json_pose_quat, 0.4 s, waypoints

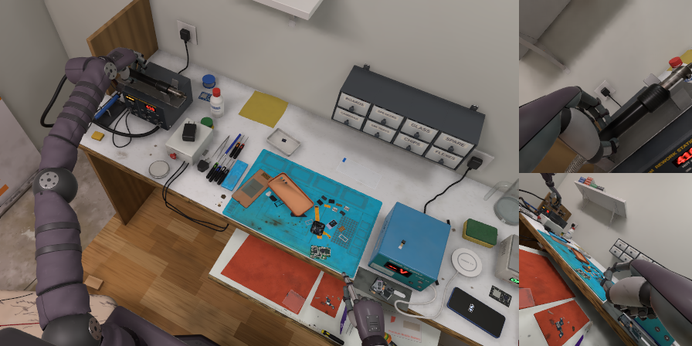R 492 -332 811, 50 30 -81, 70 41 58, 0, tips 35 89 106, 29 117 140, 6 32 67, -9 29 61, -21 30 56. L 818 604 952, 41 6 -91, -91 9 -40, 24, tips 16 -22 140, 21 -61 141, 4 -60 140, -12 -58 134, -27 -56 121. Camera 75 -186 1932, 51 21 -84, 46 -89 6
{"right": {"position": [0.492, -0.332, 0.811], "rotation": [0.152, 0.472, 0.827, 0.266], "gripper": 0.000, "thumb": [0.035, 0.089, 0.106], "index": [0.029, 0.117, 0.140], "middle": [0.006, 0.032, 0.067], "ring": [-0.009, 0.029, 0.061], "little": [-0.021, 0.030, 0.056]}, "left": {"position": [0.818, 0.604, 0.952], "rotation": [0.175, -0.663, 0.718, -0.117], "gripper": 0.024, "thumb": [0.016, -0.022, 0.140], "index": [0.021, -0.061, 0.141], "middle": [0.004, -0.060, 0.140], "ring": [-0.012, -0.058, 0.134], "little": [-0.027, -0.056, 0.121]}}

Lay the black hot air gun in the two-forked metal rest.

{"right": {"thumb": [0.035, 0.089, 0.105], "middle": [0.006, 0.031, 0.067], "little": [-0.021, 0.030, 0.057]}, "left": {"position": [0.818, 0.604, 0.938], "rotation": [0.169, -0.658, 0.724, -0.123], "gripper": 0.009, "thumb": [0.012, -0.050, 0.132], "index": [0.019, -0.042, 0.134], "middle": [0.004, -0.052, 0.136]}}
